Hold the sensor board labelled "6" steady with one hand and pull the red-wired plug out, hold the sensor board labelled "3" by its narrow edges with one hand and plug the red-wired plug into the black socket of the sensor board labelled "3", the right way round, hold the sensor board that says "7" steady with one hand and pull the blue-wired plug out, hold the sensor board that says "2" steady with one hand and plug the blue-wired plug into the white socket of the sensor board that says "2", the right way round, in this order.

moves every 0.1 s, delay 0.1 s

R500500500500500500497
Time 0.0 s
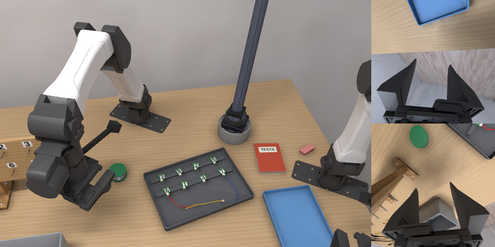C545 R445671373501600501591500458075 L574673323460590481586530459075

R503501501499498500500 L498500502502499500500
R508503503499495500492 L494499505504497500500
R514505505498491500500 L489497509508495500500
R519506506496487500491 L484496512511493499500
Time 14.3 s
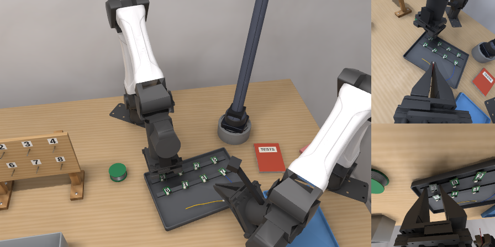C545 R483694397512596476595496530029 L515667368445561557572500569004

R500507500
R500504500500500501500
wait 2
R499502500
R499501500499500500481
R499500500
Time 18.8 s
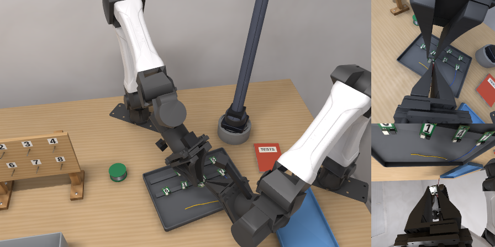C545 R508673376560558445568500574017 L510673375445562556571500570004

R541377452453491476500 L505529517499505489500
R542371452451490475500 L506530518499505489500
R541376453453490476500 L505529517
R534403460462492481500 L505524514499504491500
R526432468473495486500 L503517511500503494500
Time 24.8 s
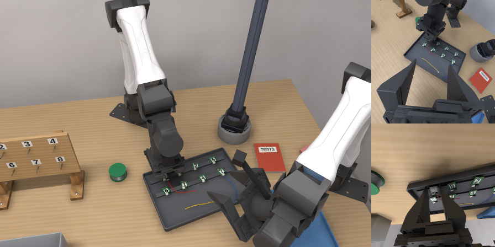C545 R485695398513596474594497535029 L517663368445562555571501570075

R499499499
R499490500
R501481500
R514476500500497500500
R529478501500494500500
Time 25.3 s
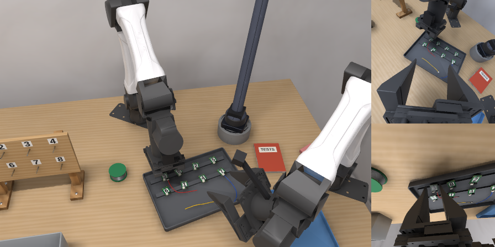C545 R484692398513596475594497535029 L517663368445562555571501570075

R544485504501490500500
R552493506501489501500
R557498506502488501500
R557499506502488501500
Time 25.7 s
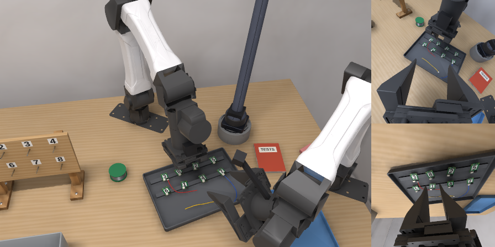C545 R500686399516596476589496546029 L517663368445562555571501570075

R551502506502489501500
R544506507502490501500
R527512506
R512515503501497501500
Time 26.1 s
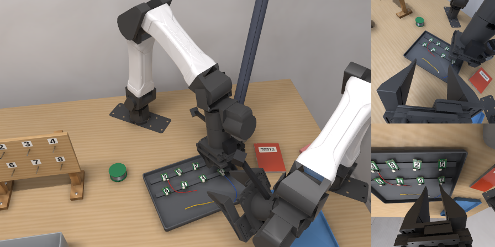C545 R521686401519596481581495559029 L517663368445562555571501570075

R504512501
hold
hold
hold
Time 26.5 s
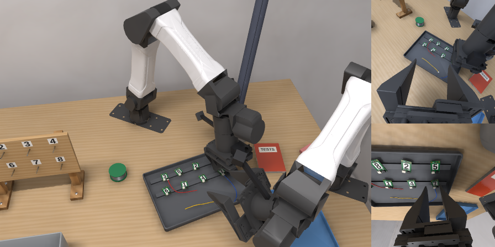C545 R524690401519597482579496561029 L517663368445562555571501570075

R502508504
R503515506500499500500
R502517505
R501514502
R501508501
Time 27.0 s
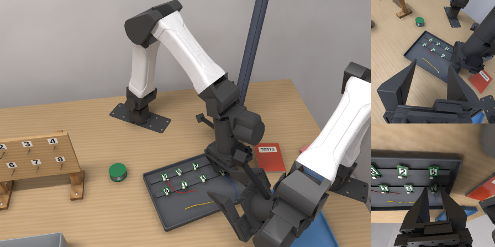C545 R524694403519597482579496561029 L517663368445562555571501570075

hold
hold
R501505501
R500503501500500500494
R500502501
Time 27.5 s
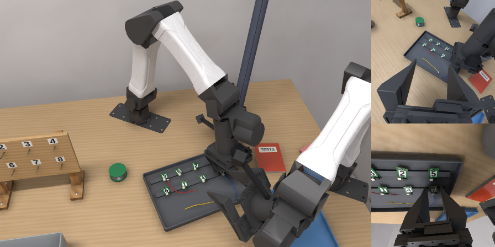C545 R524694403519596482579496561028 L517663368445562555571501570075

hold
R501503502
R501503502500500500494
hold
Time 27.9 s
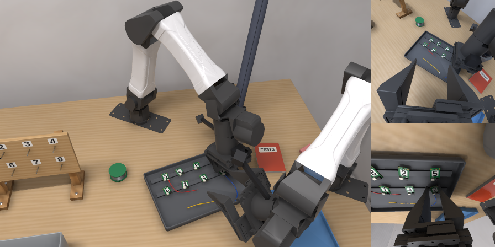C545 R524694403519596482579496561018 L517663368445562555571501570075

hold
R501502502501500500491
hold
R501501502
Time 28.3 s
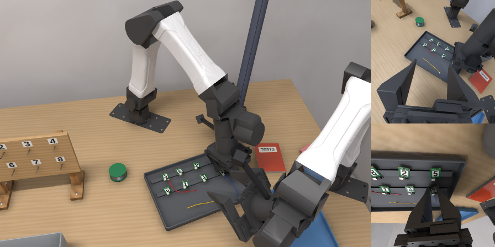C545 R524694403519597482579496561017 L517663368445562555571501570075

R501493502
R501484502500499499500
R499470498498499497500
R498460493495498495500
R494457485492498493500
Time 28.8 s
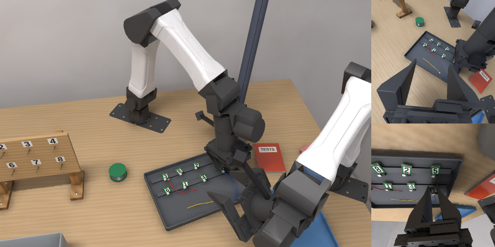C545 R523689403519596482579496562017 L517663368445562555571501570075

R488463479489497491500
R483477477487497489500
R483489476486496488500
R484497476486496488500
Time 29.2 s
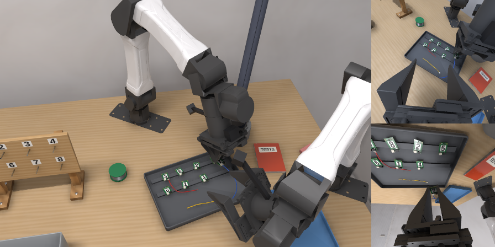C545 R520676395531590469576496565017 L517663368445562555571501570075

R485500475486495488500
R485499475486495488500
R486498475485496488500
R487497478486496489500
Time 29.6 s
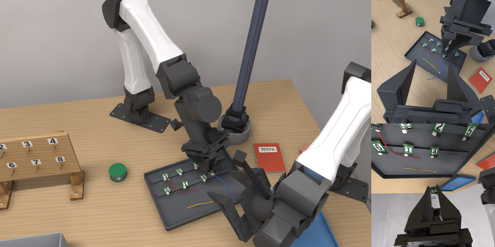C545 R513675386546577456572497570017 L517663368445562555571501570075

R488497481488496491500 L499499500
R490498485491497493500 L494504502501500500500
R494498490494498495500 L488510504501500499500
R496499495 L484517508
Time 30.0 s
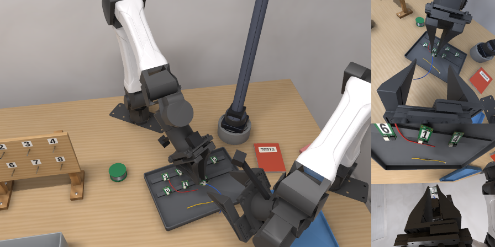C545 R508675378557563447568500573017 L516664368445562555571501570075

L485520510500501498460
R500499500499500499500 L488520508500501498460
R500498500 L492516506500500499460
L496510504501500500470
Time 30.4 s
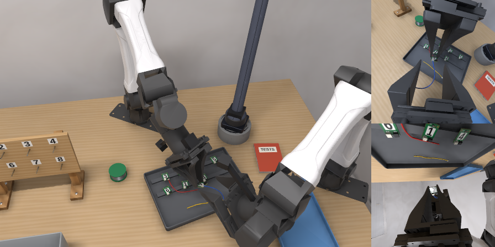C545 R508675377559560446568500574017 L511670371446563556572500569042

hold
L499502501500500499500
hold
hold
